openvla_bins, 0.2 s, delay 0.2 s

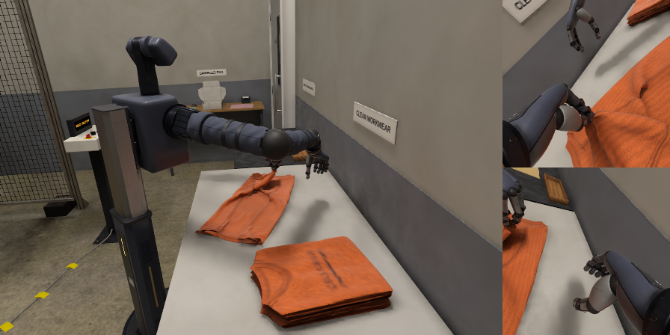R 266 23 1362, -5 90 44, 61 -31 72, 60, tips 15 9 124, 21 84 125, 4 84 125, -12 84 122, -27 87 110. L 113 0 1577, 20 94 27, -85 3 53, 0, tips 13 -41 125, 21 -47 125, 5 -52 127, -13 -47 121, -28 -49 110. Base. Camera 1499, -5 -93 -36

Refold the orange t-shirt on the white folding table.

128 128 128 128 128 128 160 128 128 128 128 128 128 128 128 128 128 128 128 128 128 128 133 144 135 128 131 130 0 128 128 128 128 128 128 128 128 128 128 128 128 128 128 128 128 128 128
